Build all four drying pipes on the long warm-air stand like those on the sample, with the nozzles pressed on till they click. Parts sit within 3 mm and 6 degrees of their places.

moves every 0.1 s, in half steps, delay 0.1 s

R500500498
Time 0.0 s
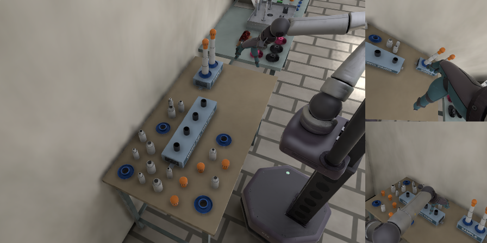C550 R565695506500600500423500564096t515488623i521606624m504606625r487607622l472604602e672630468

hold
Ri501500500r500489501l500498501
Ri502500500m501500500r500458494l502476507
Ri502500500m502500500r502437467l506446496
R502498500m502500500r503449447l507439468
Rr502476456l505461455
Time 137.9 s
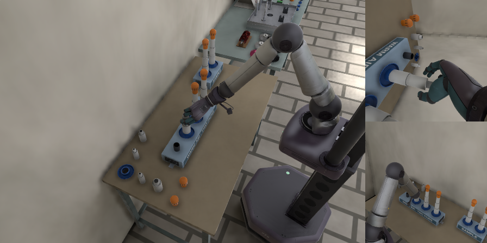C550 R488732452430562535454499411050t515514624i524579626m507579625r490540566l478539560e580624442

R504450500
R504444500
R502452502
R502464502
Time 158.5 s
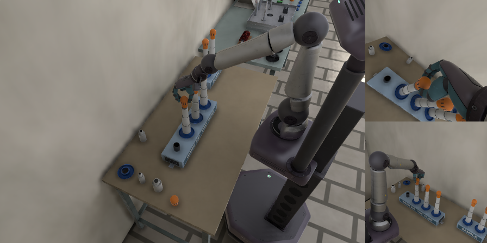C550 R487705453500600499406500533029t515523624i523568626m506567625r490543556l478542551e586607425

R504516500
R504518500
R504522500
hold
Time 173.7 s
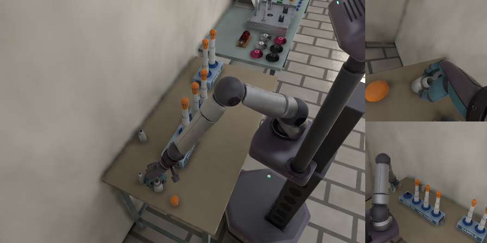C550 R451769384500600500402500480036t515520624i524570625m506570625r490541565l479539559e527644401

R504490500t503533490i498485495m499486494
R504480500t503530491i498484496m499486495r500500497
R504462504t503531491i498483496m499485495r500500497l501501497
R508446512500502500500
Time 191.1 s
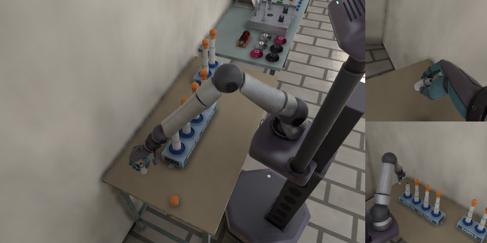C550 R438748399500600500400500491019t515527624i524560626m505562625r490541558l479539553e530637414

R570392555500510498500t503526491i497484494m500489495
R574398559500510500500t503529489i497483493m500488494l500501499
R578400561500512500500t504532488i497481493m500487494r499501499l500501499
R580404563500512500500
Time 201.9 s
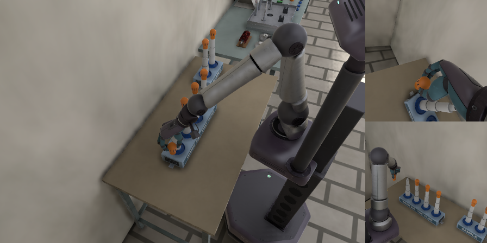C550 R473709404500600499400500492029t516523624i524567625m506567625r490543556l478542551e573610419

R508422606502522500500
R508428608500524500500
R508444604500522500500
R506464594500520500500
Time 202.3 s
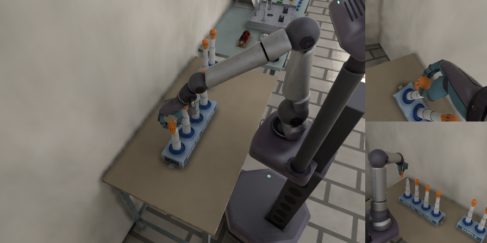C550 R474698422500600500400500506029t516523624i524567625m506567625r490543556l478542551e581608421

R505492570502516500500
R504510544
R503514520
R504508508500502500500
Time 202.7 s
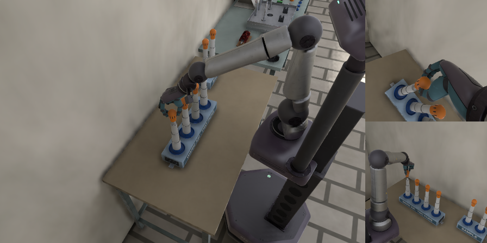C550 R474698429500600500401500511029t516523624i524567625m506567625r490543556l478542551e581608422

hold
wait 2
R502500502
R502504502
R502508502498500500500
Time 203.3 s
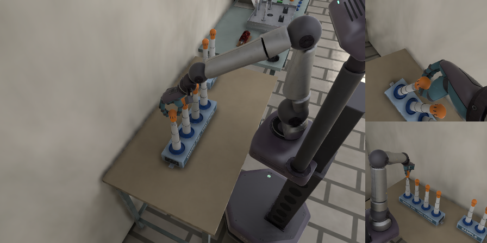C550 R474699429500600500401500512029t516523624i524567625m506567625r490543556l478542551e581608422

R502512502
R502512502
R502512500
R502510500
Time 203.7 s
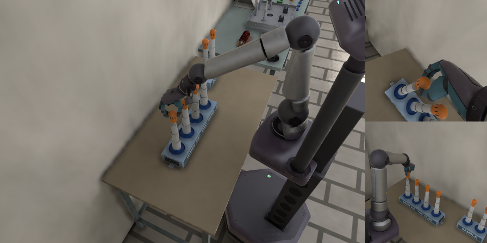C550 R474701429500600499401500512029t516523624i524567625m506567625r490543556l478542551e580608422

R502510500
R502510500
R504512500
R504512500
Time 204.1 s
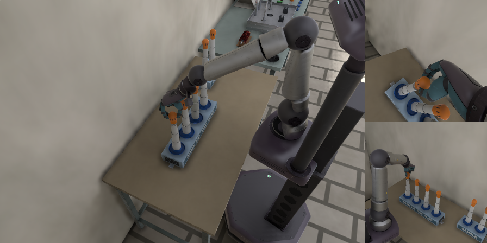C550 R474703429500600499401500512029t516523624i524567625m506567625r490543556l478542551e579608422

R504514500t504535487i497481494m499484493
R504516500t504536486m499483492
R504518500
R504516502
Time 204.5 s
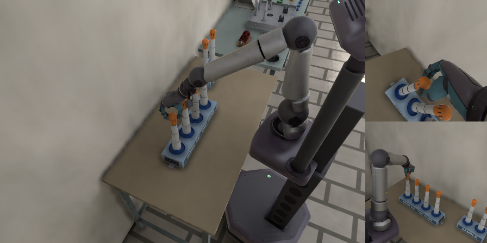C550 R474705429500600499401500512029t516523624i524567625m505567625r490543556l478542551e578608423

R504518502
R504522502
hold
hold
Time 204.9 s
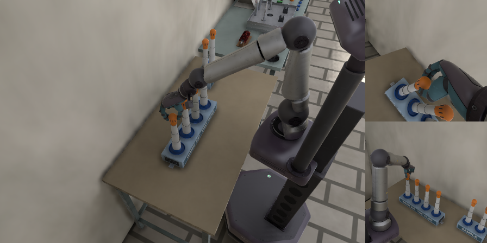C550 R474706429500600499401500512029t516523624i524567625m505566625r490543556l478542551e577609423

hold
hold
Re494502512
Re495502522
Re497502530
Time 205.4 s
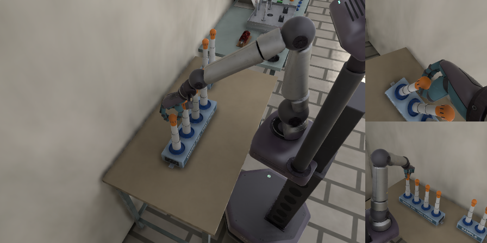C550 R474706429500600499401500512029t516523624i524567625m505566625r490543556l478542551e577609424

Re497504532
R504512500e497504534
Re497504534
Re495504536
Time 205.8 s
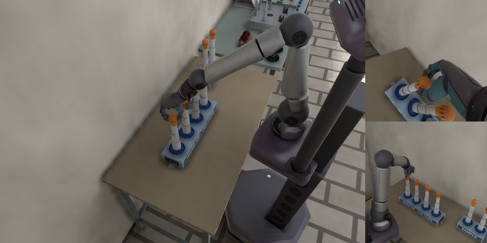C550 R474706429500600499401500512029t516523624i524567625m505566625r490543556l478542551e578609429

Re495506538
R504512502e498508540
Re498510542
Rt503536486i497480493m500484493e496510546
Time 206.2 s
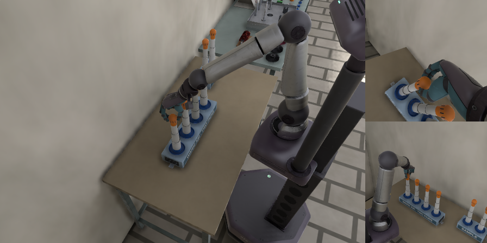C550 R474706429500600499401500511029t516523624i524567625m505566625r490543556l478542551e578610435

Re496512550
Re496514554
Re494516556
Re494520562
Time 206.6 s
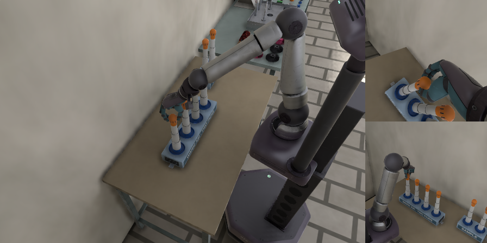C550 R474706429500600499401500512029t516523624i524567625m505566624r490543556l478542551e578612444

Re493524566
Rt502530490i497484495m500487495e493528570
R504510502t501512498i499494499m500495499
R504508502t500499500i500501500m500501500
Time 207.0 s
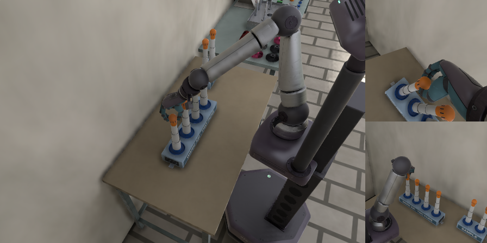C550 R474706429500600499401500511029t515522624i524567625m505566625r490543556l478542551e577615454

R504504502t500497500i500503500m500503500
R504496500t500496500i500505500m500505500
R504476500t500487500i500516500m500516501r500498503l500500502e510500508
R506454500t500482500i500521500m500521501r500498506l500499504
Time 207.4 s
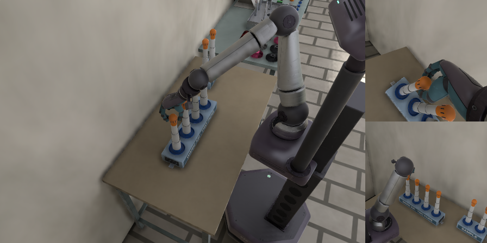C550 R474705429500600499401500511050t515513624i524578626m505578625r490541558l478542552e578616455

R520434499t500487500i500516500m501516500r500498506l501497504
R538422499t500495500i499507500r500500503l501498505
R566422495500498500500r500500502l500500503e588486491
R590432493500496500500r500500502l500500503e599502518
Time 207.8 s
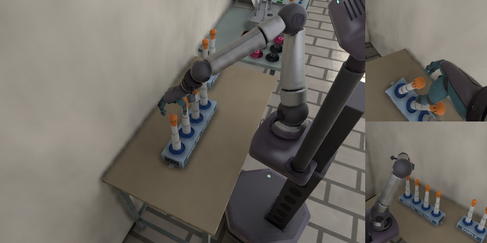C550 R481693428500600500401500511071t515504624i524590626m506589625r490540563l478540557e587613454

R610442492e610520546
R622448493500496500500r500500502e613536568
R622452493500496500500r500500502l501500501e607548574
R614460494e593554568
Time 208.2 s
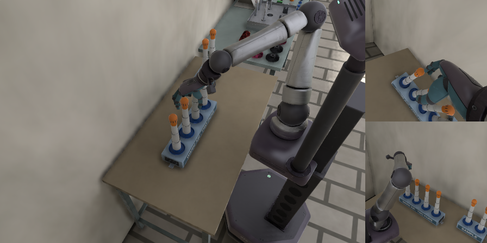C550 R500684427499600500400499509070t515504624i523590626m506589625r490540565l479539559e606618463

R592470494
R570480495502498498500
R544488496
R522494497500498498500
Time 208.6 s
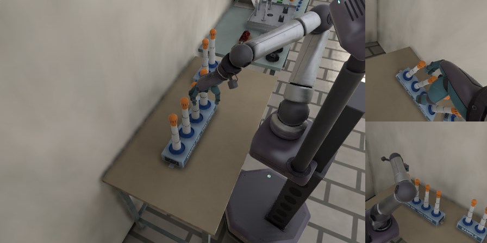C550 R511681426499600500400499508070t515504624i523590626m506589625r490540566l479539559e617625470

hold
R502500500
R502500500
hold
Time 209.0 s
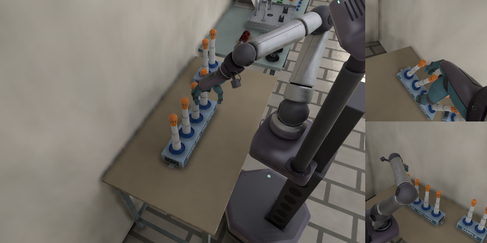C550 R512681426500600500400500507070t515504624i523590626m506589625r490540566l479539559e617625470

hold
hold
R502500498
hold
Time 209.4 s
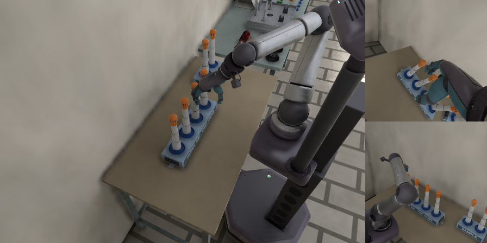C550 R512681426500600500400500507070t515504624i523590626m506589625r490540566l479539559e617625470

hold
R502500500
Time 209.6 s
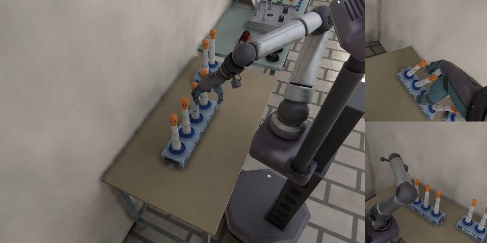C550 R512681426500600500400500507070t515504624i523590626m506589625r490540566l479539559e617625470

hold
hold
hold
hold
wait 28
done
